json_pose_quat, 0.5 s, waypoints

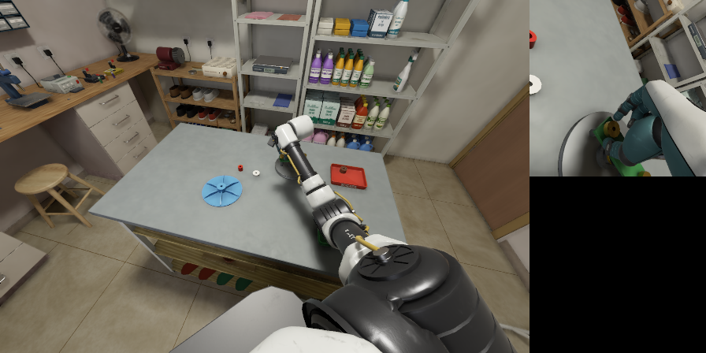R 567 -474 921, -3 -13 -99, 99 -11 -1, 16, tips 16 25 124, 15 69 126, 7 44 72, -10 40 63, -21 39 58. Base. Head -33 45. Camera 74 -49 1460, 57 -38 -73, -54 -84 1
{"arm": {"position": [0.567, -0.474, 0.921], "rotation": [0.041, 0.743, 0.666, -0.054], "gripper": 0.016, "thumb": [0.016, 0.025, 0.124], "index": [0.015, 0.069, 0.126], "middle": [0.007, 0.044, 0.072], "ring": [-0.010, 0.040, 0.063], "little": [-0.021, 0.039, 0.058]}, "base": [0.000, 0.000, 0.000], "head": [-0.576, 0.784]}

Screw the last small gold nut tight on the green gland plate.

{"arm": {"position": [0.568, -0.475, 0.919], "rotation": [-0.003, 0.432, 0.902, 0.000], "thumb": [0.015, 0.025, 0.124], "middle": [0.007, 0.044, 0.074], "ring": [-0.010, 0.040, 0.066], "little": [-0.021, 0.039, 0.060]}}
